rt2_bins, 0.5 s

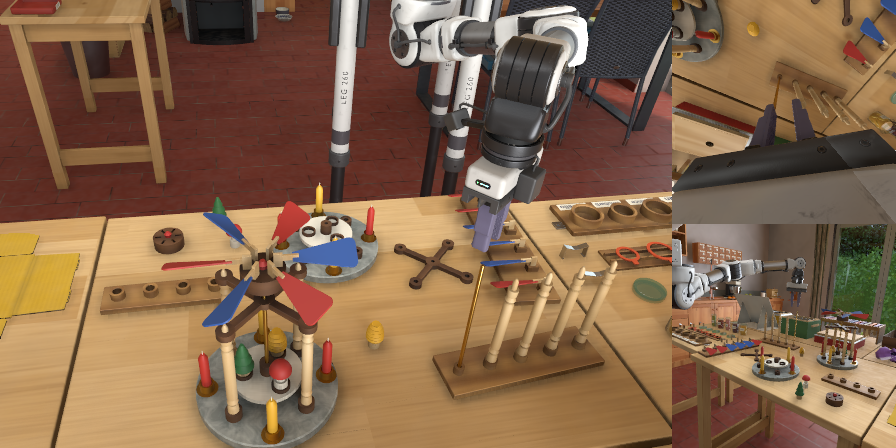R 871 25 266, -1 1 -100, -78 63 2, 24. Base. Camera 1451 -190 703, -80 2 -59, -1 100 5

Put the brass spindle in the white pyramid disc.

0 142 125 120 128 128 128 200 128 128 128
